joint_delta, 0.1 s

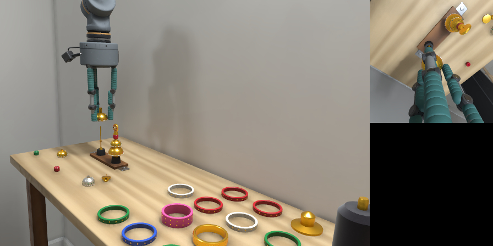R joints 51 -56 38 107 -11 41 -1, 526 -96 126, 0 0 -100, -9 -100 0, 39. Torso joints 810. Base. Camera 98 -906 309, 67 71 -22, 74 -68 4

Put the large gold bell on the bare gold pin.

R502495532504512457514491 B500500500
